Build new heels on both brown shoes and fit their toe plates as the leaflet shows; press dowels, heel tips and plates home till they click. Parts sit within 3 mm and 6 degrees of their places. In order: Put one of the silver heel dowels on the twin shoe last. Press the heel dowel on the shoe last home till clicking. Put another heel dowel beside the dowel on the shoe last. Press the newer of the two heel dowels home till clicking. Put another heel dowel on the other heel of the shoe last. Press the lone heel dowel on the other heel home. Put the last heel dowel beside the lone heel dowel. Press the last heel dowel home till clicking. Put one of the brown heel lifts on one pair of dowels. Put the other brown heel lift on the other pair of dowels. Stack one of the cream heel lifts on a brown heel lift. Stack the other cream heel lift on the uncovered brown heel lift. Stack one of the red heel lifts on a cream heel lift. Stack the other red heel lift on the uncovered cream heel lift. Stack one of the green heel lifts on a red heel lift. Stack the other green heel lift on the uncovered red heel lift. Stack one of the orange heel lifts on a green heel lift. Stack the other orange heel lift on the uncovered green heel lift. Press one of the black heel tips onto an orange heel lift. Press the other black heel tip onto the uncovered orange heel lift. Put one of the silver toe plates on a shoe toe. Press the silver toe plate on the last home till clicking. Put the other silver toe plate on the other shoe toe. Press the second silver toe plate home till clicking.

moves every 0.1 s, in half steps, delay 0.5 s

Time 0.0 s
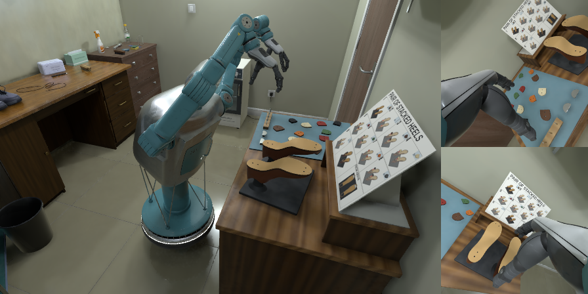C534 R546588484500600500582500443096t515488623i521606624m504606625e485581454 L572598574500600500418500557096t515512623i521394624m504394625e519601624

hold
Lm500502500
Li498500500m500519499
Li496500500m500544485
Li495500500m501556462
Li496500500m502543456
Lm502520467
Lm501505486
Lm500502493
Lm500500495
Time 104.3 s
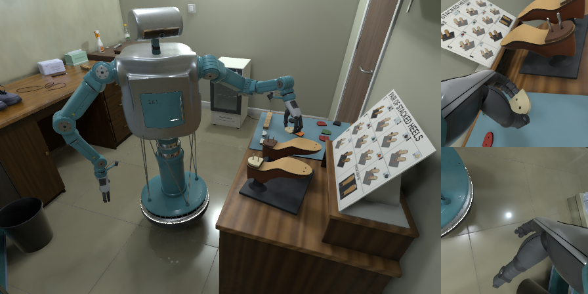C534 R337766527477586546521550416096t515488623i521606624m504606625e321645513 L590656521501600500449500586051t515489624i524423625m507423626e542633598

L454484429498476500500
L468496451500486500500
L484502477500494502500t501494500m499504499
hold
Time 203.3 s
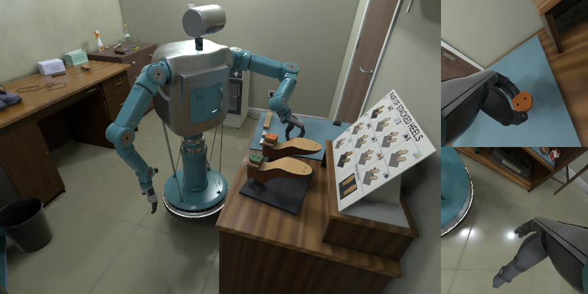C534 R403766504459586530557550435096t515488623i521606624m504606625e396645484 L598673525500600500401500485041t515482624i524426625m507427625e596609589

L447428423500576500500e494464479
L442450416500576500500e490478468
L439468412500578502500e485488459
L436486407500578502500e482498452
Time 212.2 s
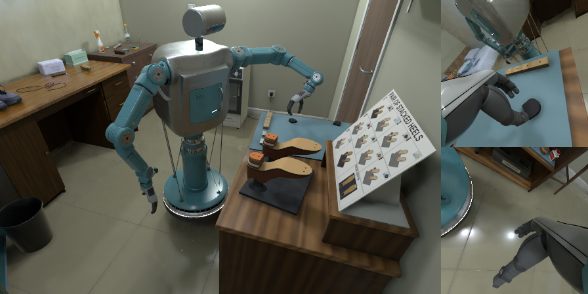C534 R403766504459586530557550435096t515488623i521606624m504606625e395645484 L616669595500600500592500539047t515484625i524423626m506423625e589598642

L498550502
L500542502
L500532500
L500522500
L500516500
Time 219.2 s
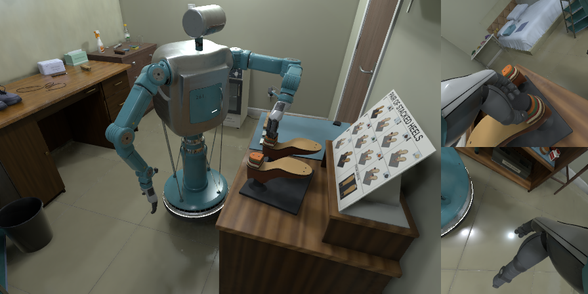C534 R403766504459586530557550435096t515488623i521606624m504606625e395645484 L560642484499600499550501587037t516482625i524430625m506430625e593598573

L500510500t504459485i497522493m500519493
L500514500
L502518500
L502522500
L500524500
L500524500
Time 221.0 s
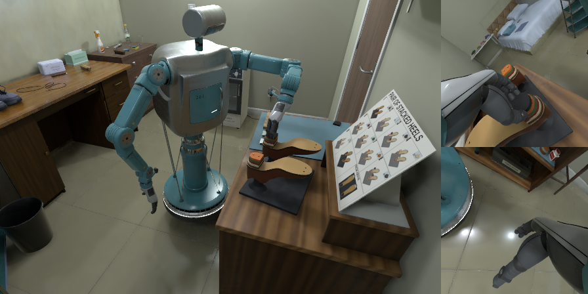C534 R403767504459586530557550435096t515488623i521606624m504606625e395645484 L560643484499600499550501587036t516482625i524430626m507431625e593599573

Lt499500500m500496500
Lt499498500
L498490500t500498500
L498472500t500498500i501500500
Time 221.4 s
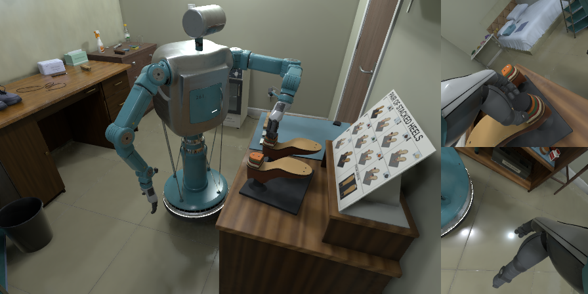C534 R403766504459586530557550435096t515488623i521606624m504606625e395645484 L560642484499600499550501587042t516484625i523427626m507428625e593599573

L500460500
L500458500
L500468500e498478498
L500484500
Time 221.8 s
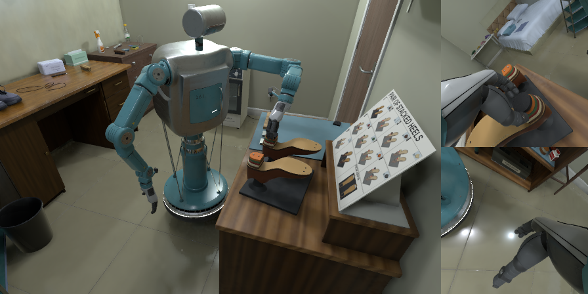C534 R403766504459586530557550435096t515488623i521606624m504606625e395645484 L560642484499600499550501587047t515485625i523423626m507423625e593599573

hold
hold
hold
B501501500
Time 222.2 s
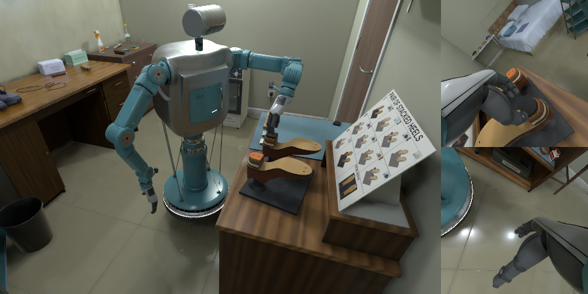C534 R403766504459586530557550435096t515488623i521606624m504606625e395645484 L560634484499600499550501587046t515483625i524423626m507423625e593596572

B508506500
B520515500
B532523501
B537526501
B533523501
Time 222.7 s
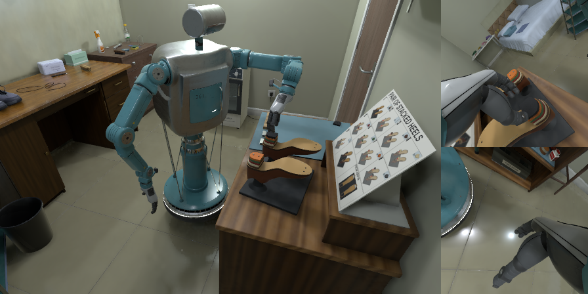C534 R403767504459586530557550435096t515488623i521606624m504606625e396645485 L560633484499600499550501587045t515483625i524423626m507423625e593594572

B523516500
hold
hold
hold
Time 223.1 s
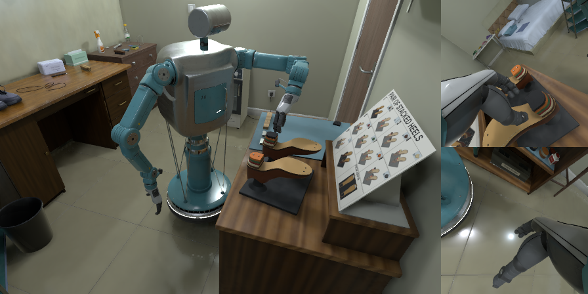C534 R412767502459586530557550435096t515488623i521606624m504606625e405645482 L569633481500600499550501587045t515483625i524423626m507423625e602594570

hold
hold
hold
hold
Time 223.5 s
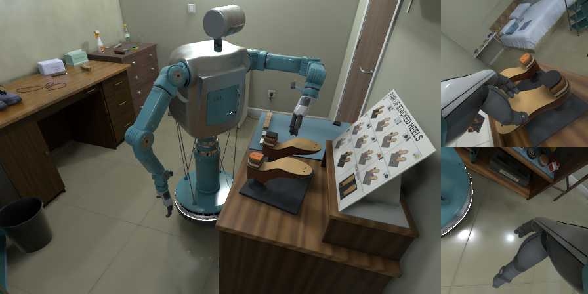C534 R425766498458586530557551435096t515488623i521606624m504606625e417645478 L583634478499600499550501587045t515483625i524423626m507423625e614594566

hold
L504500503500498500500
L516504523500492500500
L534508547500482500500t500501500m500499500
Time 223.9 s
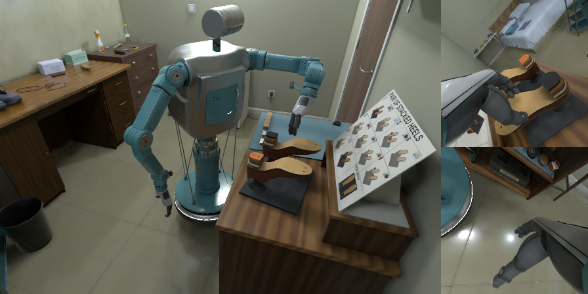C534 R424766498458586530557550435096t515488623i521606624m504606625e417645479 L581633478499600499550501587045t515483625i524423626m507423625e614594567

L555510577500464500500
L571510598500448500500i500499500
L577520610500438502500
L576534607502430502500e508502625
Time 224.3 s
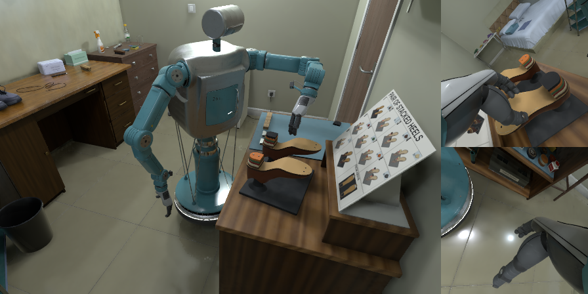C534 R424767498458586530557550435096t515488623i521606624m504606625e417645479 L581633478499600499549501587045t515483625i524423626m507423625e614594567

L573544601502426500500e498504613
L571544592500424500500t500501500i500499500m500499500e491506596
L571542588500424500500
L574536583502424500500
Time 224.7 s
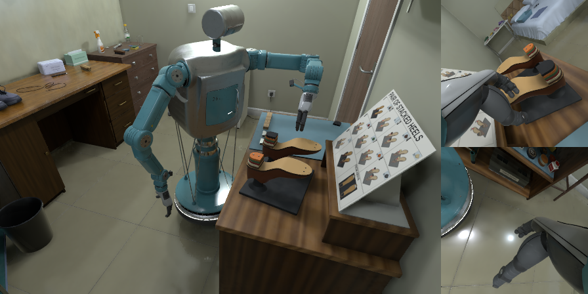C534 R424767498459586530557550435096t515488623i521606624m504606625e417645479 L592635492500600499527501596046t515484625i524423626m507422625e619594585

L575530579502424500500t500501500
L573528576502422500500i500499500m500499500
L574526575500422500500
L576526575500422500500t500501500
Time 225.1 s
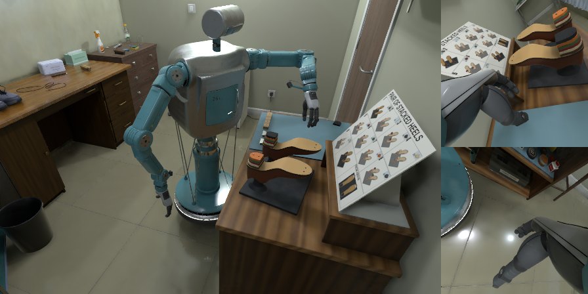C534 R424767498459586530557550435096t515488623i521606624m504606625e417645479 L607643513500600498476501597047t515484625i524422626m507422625e619595609

L578526575502424500500
L578526575502424500500
L578526575500424500500
L579526578500422500500e500498500
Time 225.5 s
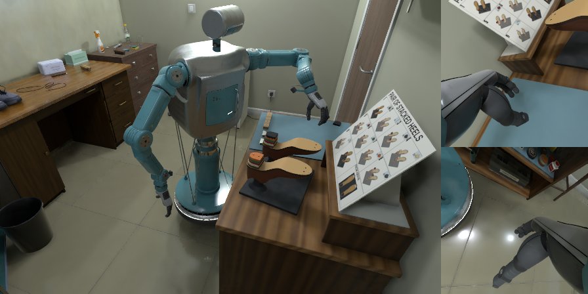C534 R424766498459586530557550435096t515488623i521606624m504606625e417645478 L623650530500600499429501570049t515485625i524421626m507421625e617597621

L583528582502422500500
L586528585502424500500
L590530588502426500500
L593530590500428500500
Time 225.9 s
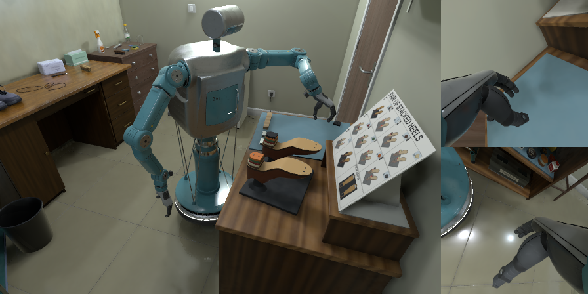C534 R424766498458586530557550435096t515488623i521606624m504606625e417645478 L639655546500600499402500522050t515486625i524421626m507421625e615598625

L595532593500434500500
L591532590502444498500
L573524570502460498500
L550516548500476498500
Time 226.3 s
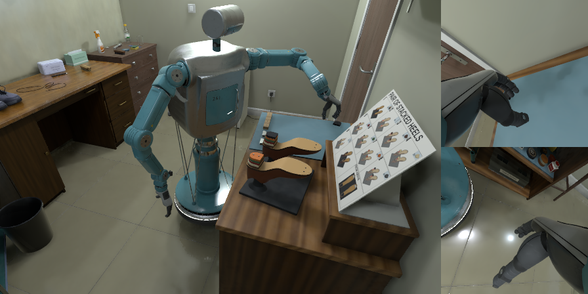C534 R424767498458586530557550435096t515488623i521606624m504606625e417645479 L656661563500600500406500467050t515486625i524421626m507421625e615598625

L524508523500490500500e504498489
hold
L502498498500500498500
L500500498
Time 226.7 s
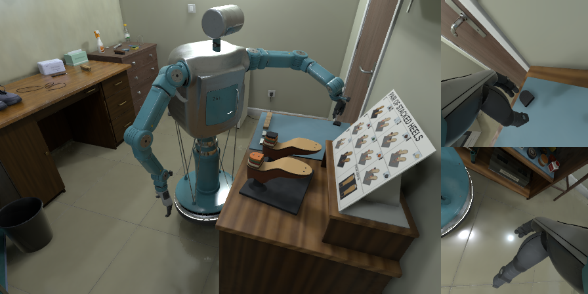C534 R424766498458586530557550435096t515488623i521606624m504606625e417645479 L676667582500600500431500427050t515486625i524421626m507421625e616601621

hold
hold
hold
hold
